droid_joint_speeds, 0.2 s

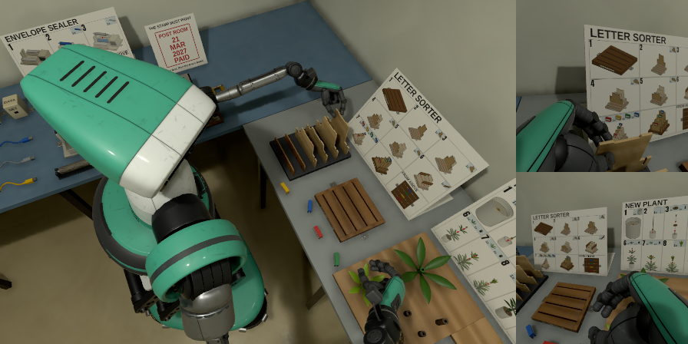R joints -16 46 42 116 94 -74 17, 406 -363 218, 5 71 -70, 100 -7 -1, 19, tips 15 30 124, 23 64 125, 6 64 125, -10 40 66, -21 40 60. L joints 49 25 -23 66 73 -54 10, 674 142 133, -1 -72 -70, -100 6 -5, 11, tips 15 -34 124, 24 -60 126, 7 -60 126, -10 -40 66, -22 -39 59. Torso joints 244. Base. Camera 86 -406 1058, 21 44 -87, 89 -46 -2

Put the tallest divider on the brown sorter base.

[0.00, 0.00, 0.00, 0.00, 0.00, 0.00, 0.00, 0.81, 0.000, 0.000, 0.000, 0.000, 0.000, 0.000, 0.000, 0.000, 0.000, 0.000, 0.000, 0.000, 0.000, 0.000, 0.000, 0.00, 0.00, 0.00, 0.00, 0.00, 0.00, 0.00, 0.97, 0.000, -0.014, 0.000, 0.000, 0.026, 0.001, 0.000, 0.020, 0.000, 0.000, 0.000, 0.000, 0.000, 0.000, 0.000, 0.000, 0.000, 0.000, 0.00]
